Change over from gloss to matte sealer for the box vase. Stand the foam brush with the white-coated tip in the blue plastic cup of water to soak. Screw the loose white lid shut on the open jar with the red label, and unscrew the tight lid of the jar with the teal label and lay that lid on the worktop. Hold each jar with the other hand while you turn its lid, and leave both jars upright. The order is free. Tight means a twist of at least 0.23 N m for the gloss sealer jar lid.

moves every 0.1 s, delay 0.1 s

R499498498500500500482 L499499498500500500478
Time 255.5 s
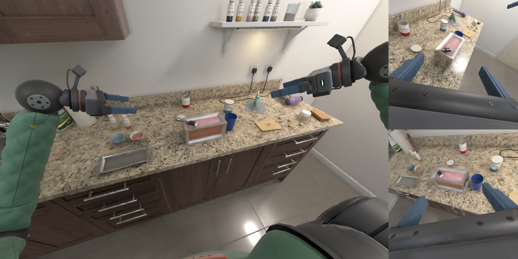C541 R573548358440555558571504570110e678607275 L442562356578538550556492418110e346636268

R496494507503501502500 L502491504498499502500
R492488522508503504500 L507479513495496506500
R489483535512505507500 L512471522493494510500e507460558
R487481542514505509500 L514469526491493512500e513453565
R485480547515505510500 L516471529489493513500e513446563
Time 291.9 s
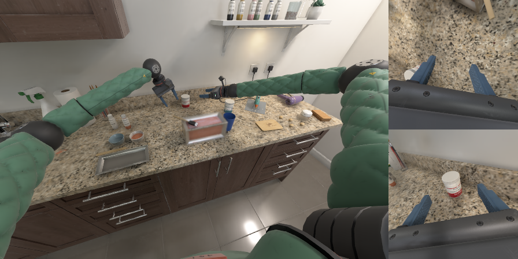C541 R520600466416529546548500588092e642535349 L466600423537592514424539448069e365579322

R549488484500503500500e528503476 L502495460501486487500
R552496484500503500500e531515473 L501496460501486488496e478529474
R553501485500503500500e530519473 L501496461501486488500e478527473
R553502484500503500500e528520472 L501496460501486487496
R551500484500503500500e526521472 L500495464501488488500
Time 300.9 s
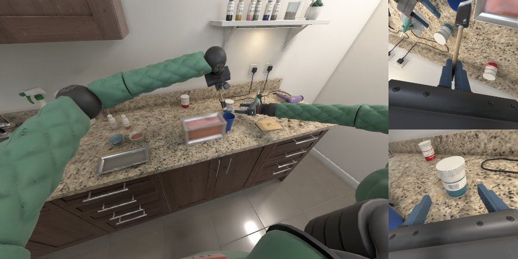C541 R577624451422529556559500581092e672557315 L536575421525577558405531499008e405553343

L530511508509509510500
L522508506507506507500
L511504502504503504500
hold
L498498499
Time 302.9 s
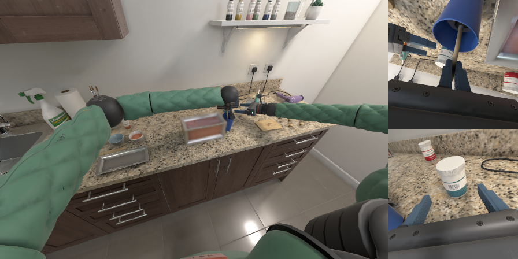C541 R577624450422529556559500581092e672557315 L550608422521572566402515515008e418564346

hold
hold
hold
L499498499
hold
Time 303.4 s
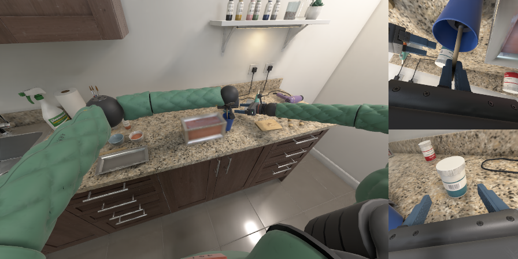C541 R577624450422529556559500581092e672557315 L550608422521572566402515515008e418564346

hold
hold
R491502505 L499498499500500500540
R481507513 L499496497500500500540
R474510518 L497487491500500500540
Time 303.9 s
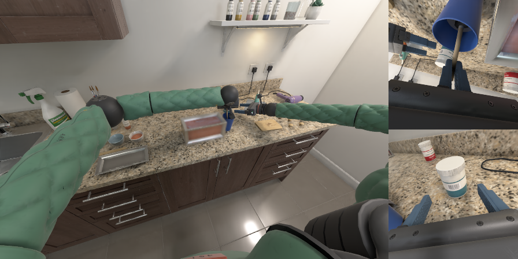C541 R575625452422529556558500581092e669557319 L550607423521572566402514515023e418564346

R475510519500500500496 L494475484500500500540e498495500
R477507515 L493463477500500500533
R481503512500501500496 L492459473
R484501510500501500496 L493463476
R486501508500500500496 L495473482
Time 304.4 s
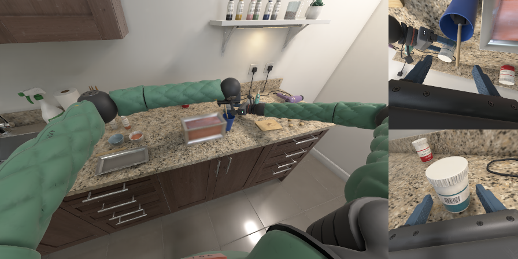C541 R564630461422529556559500581084e662560329 L547593413521572566402515515081e413556345

R491501505500500500496 L497485490
R496499502500500500496
hold
R500497498500500500496
hold
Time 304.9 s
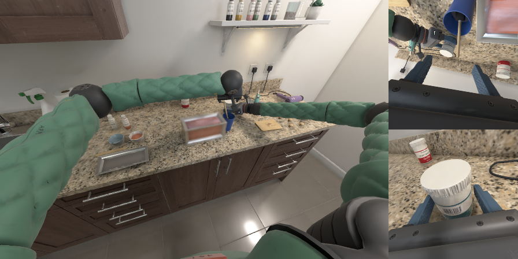C541 R561631463422529556558500581078e661561331 L546588410521572566402514515081e412554345

R500497498501500499496
hold
R499498499500500500496
hold
R499498499500500500496
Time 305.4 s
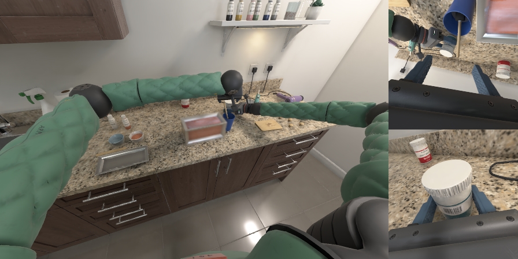C541 R561631463422529556558500581066e661561331 L547588410521572566402514515081e412554345

hold
R500498498500500500496
hold
R499496499500500500496
R499489499e495496506
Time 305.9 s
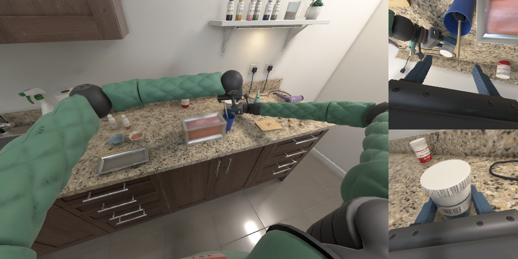C541 R561631463422529556558500581062e661561331 L547588410521572566402514515081e412554345

R499482499e495492507
R500484498
R499491498
hold
hold
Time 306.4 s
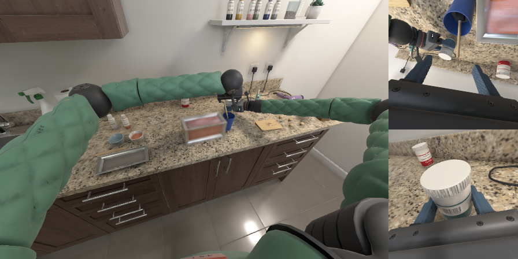C541 R561625463422529556558500581062e661557331 L546587410521572566402514515081e412553345

hold
hold
hold
hold
R499498499
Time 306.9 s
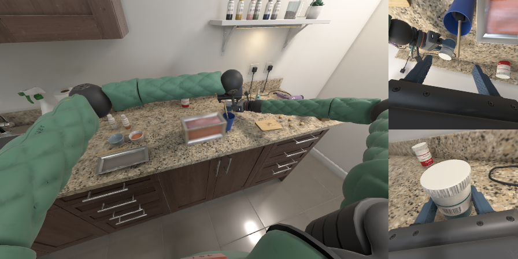C541 R561626463422529556558500581062e661557331 L546588410521572566402514515081e412553345

R499498499
hold
hold
R490496495500496500500
R480494491500491500500
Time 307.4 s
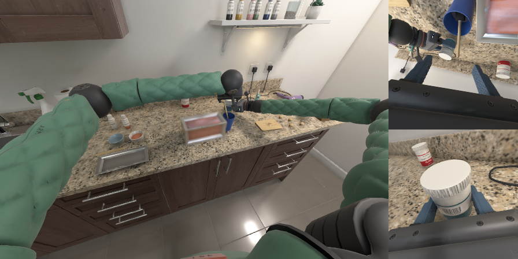C541 R561626463422529556558500581062e661557331 L546588410521572566402514515081e412553345

R470494488500486500500
R466493486500482500500
R462494485500481500500e474495530
R463495485500481500500e471496530
R462496484501481500500e469499531
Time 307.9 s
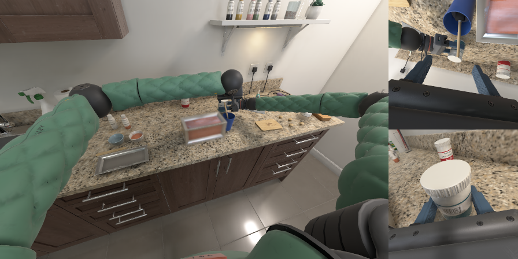C541 R546625458411529535537500593062e655554339 L546588410521572566402514515081e412553345

R463497483500480500500e467501531
R464498483500481500500e466504531
R464499484500481500500e463503531 L498497499500500500508
R463500484500481500500 L489492505496501502500
R465500484500481500500 L479488513491503504500
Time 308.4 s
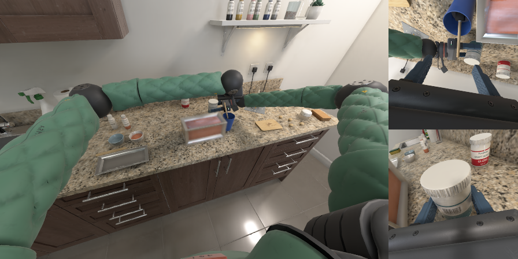C541 R527625450404529502502500600062e641552351 L546588410521572566402514515081e412553344

R468501485500483500500 L472486519487504505500
R473502487500485500500e464509525 L469488522485504506500
R481503491500489500500e469508520 L470494524484504507500
R488506494500493500500e475510515 L471501525484504507500
R495509496e482513511 L473509525484504507500
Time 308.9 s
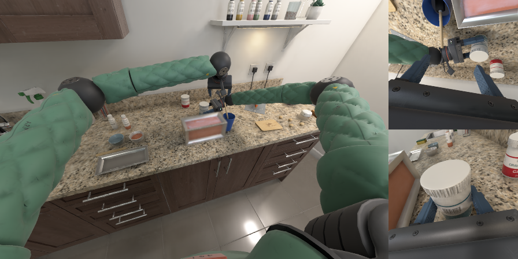C541 R512627443408529474473500596062e626554362 L532584422516589544402508519089e410547343

R498509498e486512508 L474514525484504507500
R499505498 L475522526484504507500e528516506
R499501498 L476529527484504507500
L480536526484504507500
R499500498500500500500 L482535525486503506500
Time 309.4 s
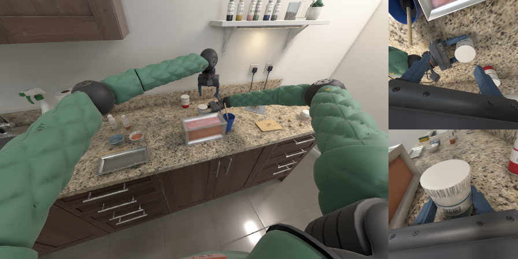C541 R511631443408529473472500596062e625556363 L521594434508598518403503524089e417552345

L487532518489503505500
L490524512493502504500
L495511506497501502500
L497503501499500501500
hold
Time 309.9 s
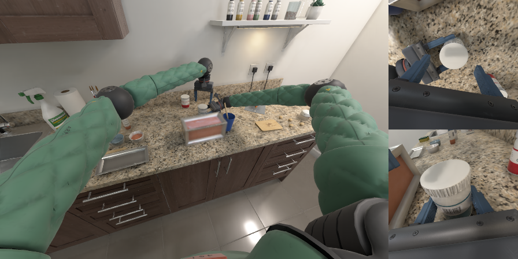C541 R511631443408529473472500596062e625556362 L514608444500600499404500528089e431556347

hold
hold
hold
L500498499
hold
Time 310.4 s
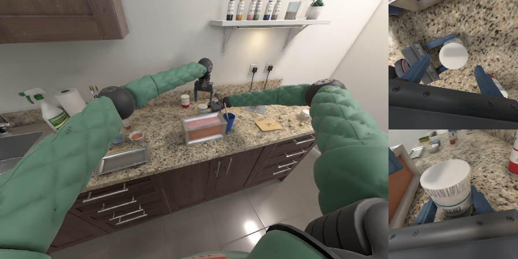C541 R511631443408529473472500596062e625556362 L515608444500600499404500528089e431556347

L500498498
hold
hold
hold
R499500498500500500490 L498506498
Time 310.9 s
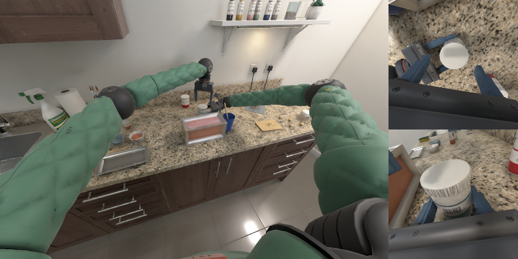C541 R511631443408529473472500596062e625556362 L515608444500600500404500528089e431556347

L498514498500500500492
L498517498
L499515498
L498513498
L499511498
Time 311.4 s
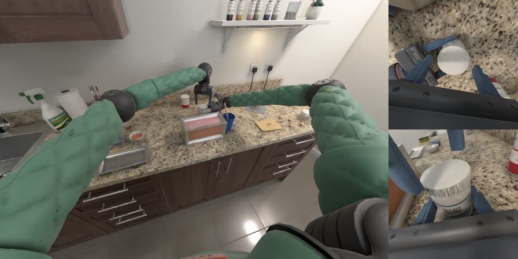C541 R511631443408528473472500596061e625556362 L514615444500600499404500528081e431560347

L499507499
hold
hold
L500498498501500500460
L499498498501500500460
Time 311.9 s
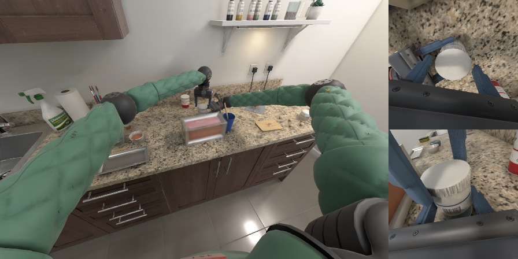C541 R511631443408528473472500596061e625556362 L514619444500600499404500528081e431562347

L499498498500500500460
L499498498500500500460
L499498498500500500490
L499498498500500500490
L499498498500500500490
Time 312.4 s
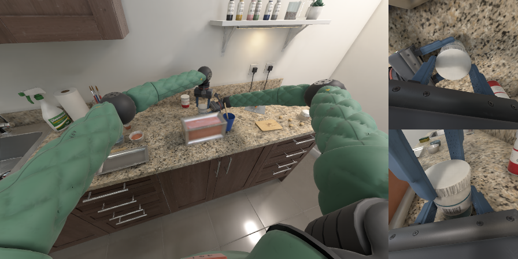C541 R511631443408528473472500596061e625556362 L514619444500600500404500528066e431562347

hold
hold
hold
hold
L500499498
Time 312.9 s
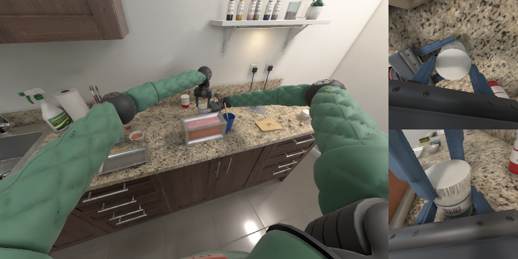C541 R511631443408528473472500596061e625556362 L514619444500600500404500528066e431562346

L500500498500496500500
L500500498500477500500
L499500499500455500500
L498500499500441500500
R499500500500503499490 L499500499500437500500
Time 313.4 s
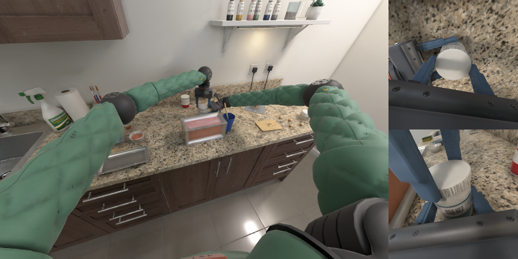C541 R511631442409528470468500595060e623556363 L514619444500600500400500492066e431562347

R499500500500504499490 L499500499500435499500
R499500500500504499490 L499500499500438500500
L500500498500440500500e514510499
L500500498500441500500
L500500498500442500500
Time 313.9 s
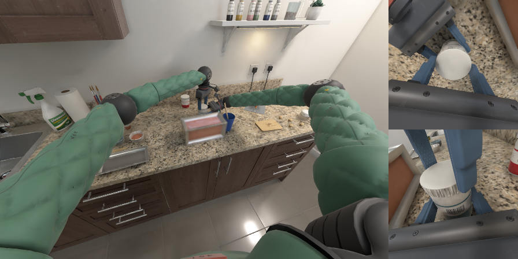C541 R511631443408528472471500596060e624556363 L514618444500600500452500412066e431563347

L500500498500440500500
L500500498500441500500
L500500499501442500500
L500500499501441500500
L500499499500441500500e515509499
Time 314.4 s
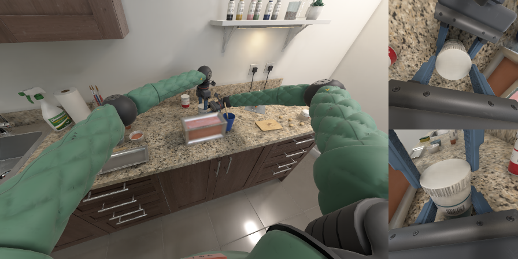C541 R511630443408528472471500596060e625556363 L514618444500600500551500414066e431564347

L499499499500440500500
L499499499501441500500
L499499498501441500500
L499499498500441500500
L499499498500441500500
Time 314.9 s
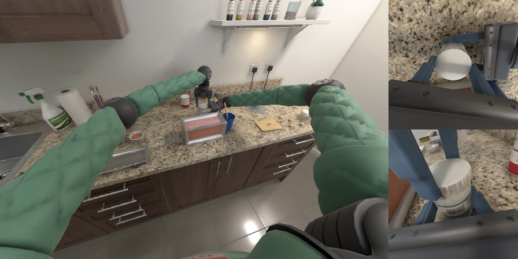C541 R511631443408529472471500596060e624556363 L514618444500600500600500501066e431566346

R500499498 L499499498500441500500
L499499498500441500500e516509500
L499499498500440500500
L499499498500442500500
L498499498500444500500
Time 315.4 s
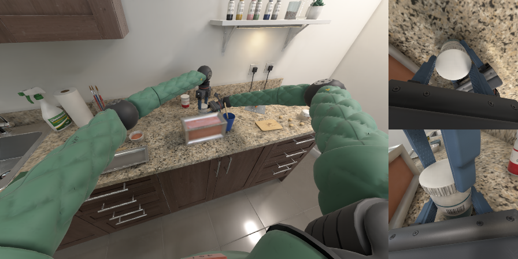C541 R511630443408529473471500596060e625556362 L514618444500600500541500591066e431569346

L498499498500464500500
hold
hold
hold
L499500498499476500500
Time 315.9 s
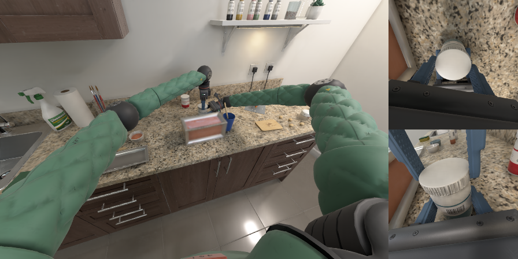C541 R511631443408529473471500596060e625556362 L514618444500600501500499600066e431570346

L499499498499457500510
L499499498500466500500
L498500498500486500500
hold
L499498499499504500500
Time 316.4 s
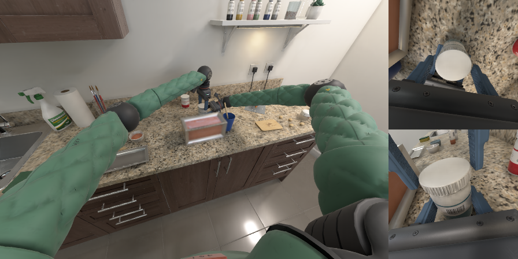C541 R511630443408528473471500596060e625556362 L514618444500600500459500591076e432571346

L500497498500522500500
L500497498500540500500
L499498498500551500500
R499499498 L499498499500553500500e515500500
L499499499500554500500
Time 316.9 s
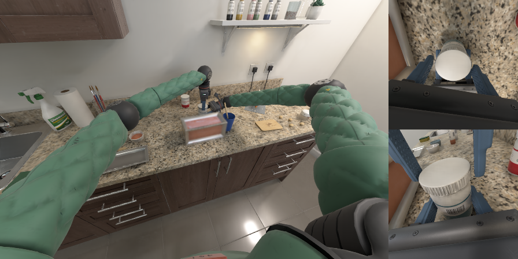C541 R511631443408528473471500596060e625556362 L514618444500600500515500599076e432569346

L499499498500553500500
L499498498500553500500
L499498498500549499500
L500498498500533499500
hold
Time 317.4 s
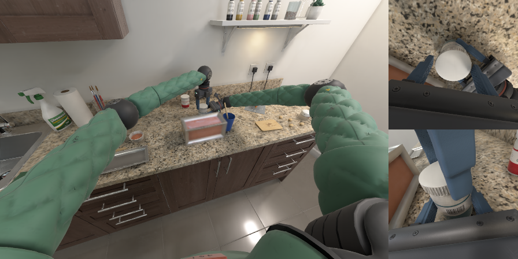C541 R511631443408529473472500596060e625556362 L514618444500600500583500555076e432568346

L500498498501502500500
L499498498501500500460
L499498498500500500460
L499498499500500500460
L500498498500500500490
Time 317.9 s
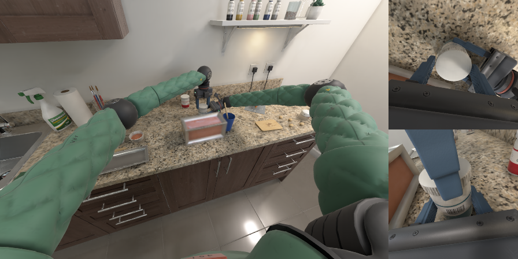C541 R511631443408528473472500596060e625556362 L514618444500600500589500545066e431567346

L499498498500496500490
L499498498500478500490
L499498498500459500500
L499498498500449500500
L499498498500447500500
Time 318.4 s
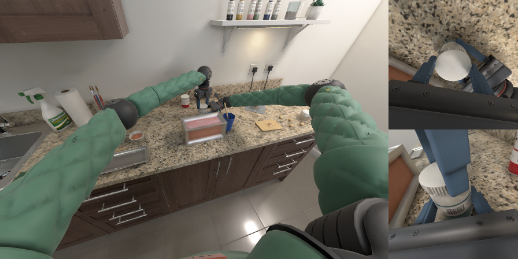C541 R511631443408528473471500596060e625556362 L514618444500600500566500575066e431568346

L499498499500446500500
L500498499500447500500e518509499
L500498499500446500500
L499497498500450500500
L499493498500468500500
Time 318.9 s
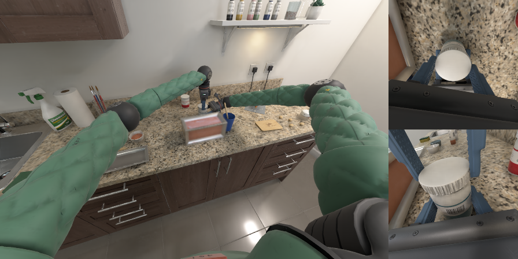C541 R511631443408528473471500596060e625556362 L514618444500600500486500599066e432571346

L499490498
L499491499
hold
hold
hold
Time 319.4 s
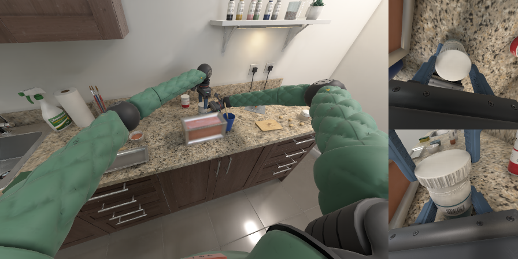C541 R511631443408528473472500596060e625556362 L514615444500600500459500591066e433570346

R500500498500500499506 L497484497500500500506
L493469496500501500500
L481460494501505500500
L468465491500508499500
R499499498 L457483490500510499500
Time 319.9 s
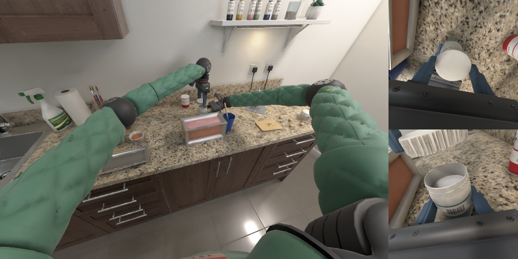C541 R511631443408528473472500596060e625556362 L511606443499600500462500592066e428565346

R499498499 L454504489499511500500
R501490500500501499500 L459524489499510500500
R506483502500503500500e499496501 L467535491500508500500
R515482505501508500500e509497495 L474542492500507500500
R524488508500513500500e516499489 L479544492500506500500
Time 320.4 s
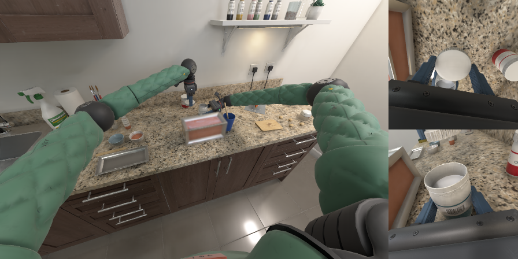C541 R513628443408529475473500596060e627554361 L491610438500600500478500598066e408570342

R530493510500516500500 L486543494
R532494512500517500500 L492541496
R533495513500518500500 L496534498500501500500
R532496513500518500500e519506484 L498524499
R534497513501519500500e519505484 L499518499e513516500
